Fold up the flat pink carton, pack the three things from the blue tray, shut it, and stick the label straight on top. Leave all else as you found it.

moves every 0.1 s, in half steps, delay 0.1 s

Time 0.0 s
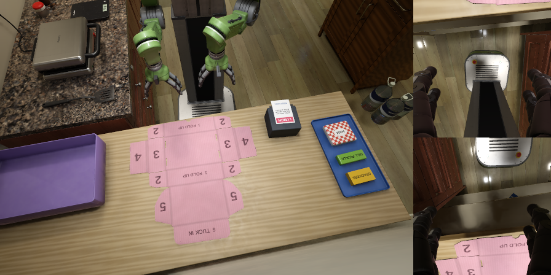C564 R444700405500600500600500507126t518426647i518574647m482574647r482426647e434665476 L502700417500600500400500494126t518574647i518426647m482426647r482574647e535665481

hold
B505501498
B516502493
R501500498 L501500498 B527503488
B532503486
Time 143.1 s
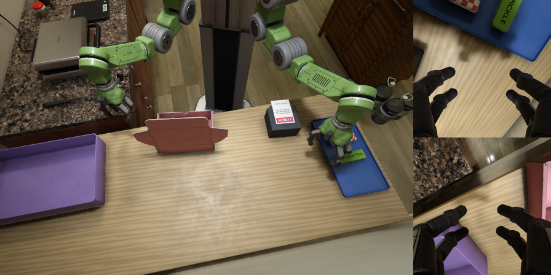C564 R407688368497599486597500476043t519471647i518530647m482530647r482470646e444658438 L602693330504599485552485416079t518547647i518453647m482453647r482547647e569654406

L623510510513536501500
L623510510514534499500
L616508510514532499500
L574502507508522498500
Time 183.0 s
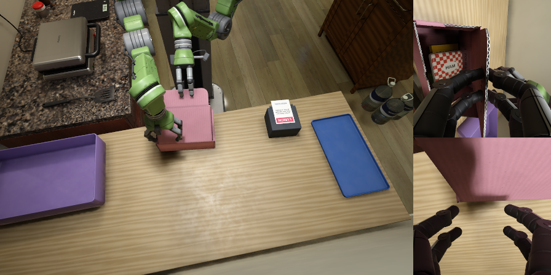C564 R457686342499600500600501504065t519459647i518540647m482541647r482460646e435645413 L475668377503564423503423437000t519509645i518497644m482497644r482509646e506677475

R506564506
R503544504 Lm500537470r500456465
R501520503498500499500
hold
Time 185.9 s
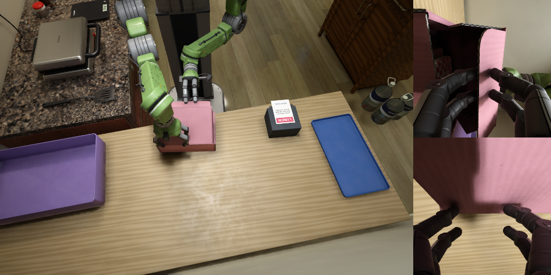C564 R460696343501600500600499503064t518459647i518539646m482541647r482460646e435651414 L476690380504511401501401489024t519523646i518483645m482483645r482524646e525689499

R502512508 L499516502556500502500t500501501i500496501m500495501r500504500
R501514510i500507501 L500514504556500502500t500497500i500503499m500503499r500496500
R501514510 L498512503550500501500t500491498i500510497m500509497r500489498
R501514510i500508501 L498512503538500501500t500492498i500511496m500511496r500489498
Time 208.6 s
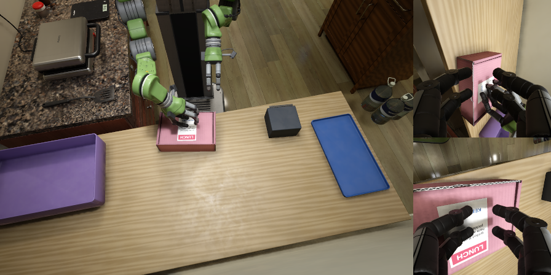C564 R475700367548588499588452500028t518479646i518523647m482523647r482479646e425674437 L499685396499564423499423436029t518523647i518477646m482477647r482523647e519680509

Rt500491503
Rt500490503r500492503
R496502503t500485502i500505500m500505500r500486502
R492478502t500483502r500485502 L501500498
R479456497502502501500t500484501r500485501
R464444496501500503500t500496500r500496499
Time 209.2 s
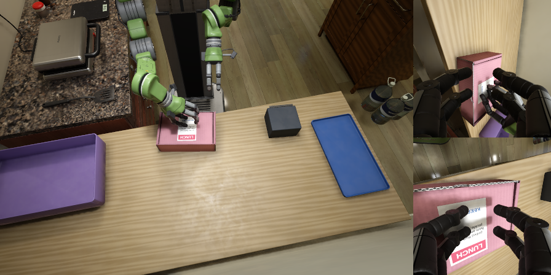C564 R474699367548588499588452499041t518468648i518526647m482526647r482470648e425673436 L499685396499564423500423436029t518523647i518477646m482477647r482523647e519680509

R441450494500500509500t500507499r500505499
R420464492499500513500t500509499r500508499
R407472487500500516500t500507499r500506499
R403476485501500519500e473438494 Le500502500
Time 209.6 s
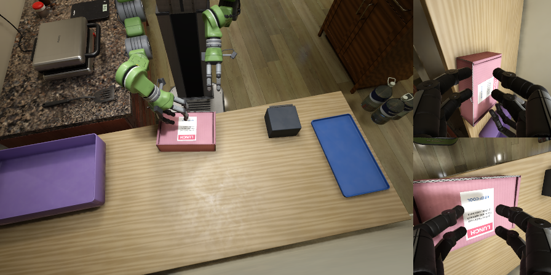C564 R462689365543590499590457499043t518468647i518528647m482528647r482468647e422667434 L499685396499564423499423436029t518523647i518477646m482477647r482523647e519680509

R401476484501500519500
R402476486501500519500r500501500
R424482492501500514500
R464488496t500501500
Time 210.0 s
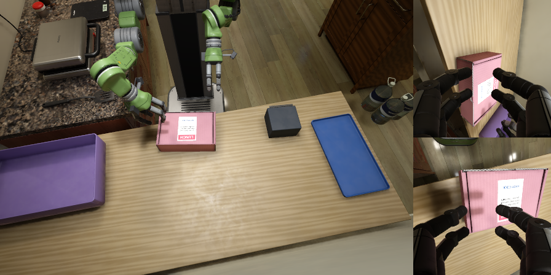C564 R441684362531595499595469498041t518471647i518528647m482528647r482471647e416655433 L499685396499564423499423436029t518523647i518477646m482477647r482523647e519680509

R491496500500500504500
L501500503
hold
hold
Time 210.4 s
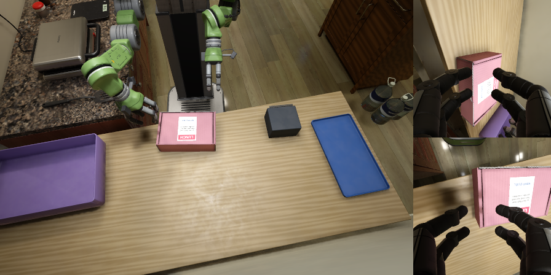C564 R436683361527596500596473499040t518472647i518528647m482528647r482472647e415652432 L499685396499564424499424436029t518523647i518477646m482477647r482523647e519680510

hold
hold
hold
hold
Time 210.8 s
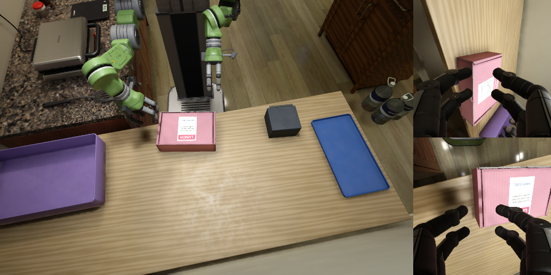C564 R436683361527596500596473499040t518472647i518528647m482528647r482472647e415652432 L499685396499564423499423436029t518523647i518477646m482477647r482523647e519680510

hold
hold
hold
hold
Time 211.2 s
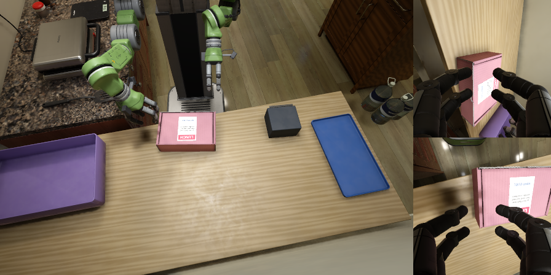C564 R436683361527596500596473498040t518472647i518528647m482528647r482472647e415652432 L499685396499564424499423436029t518523647i518477646m482477647r482523647e519680510

done
